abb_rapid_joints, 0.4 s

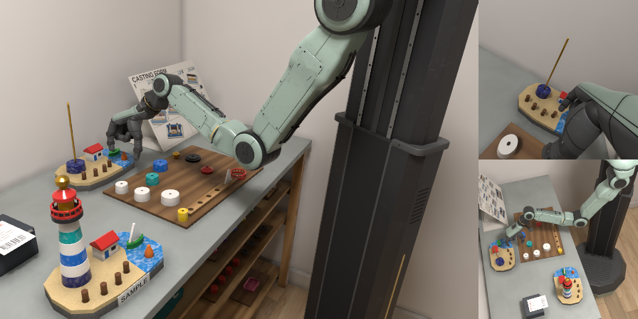R joints 72 22 89 16 -74 -8, 357 -583 105, 17 5 -98, 49 -87 4, 53, tips 19 7 149, 19 105 150, 8 52 90, -14 48 80. Torso joints 702. Base. Camera 692 549 634, -51 -74 -43, -84 54 6
MoveAbsJ [72.0,22.4,88.8,15.6,-73.7,-7.7], vmax, fine, tool0;
g_MoveTo 52.8;
Set_thumb [19.2,6.8,148.9];
Set_index [19.3,105.2,149.9];
Set_middle [8.1,52.3,89.6];
Set_ring [-13.8,48.2,79.8];
Set_torso [701.8];
Set_base [0.0,0.0,0.0];

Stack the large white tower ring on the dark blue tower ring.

MoveAbsJ [76.7,10.6,103.9,23.6,-80.3,-8.2], vmax, fine, tool0;
Set_thumb [19.1,6.2,148.9];
Set_index [19.3,105.4,149.9];
Set_middle [7.4,52.0,89.3];
Set_ring [-13.9,48.1,79.2];
Set_base [-0.1,0.0,0.0];
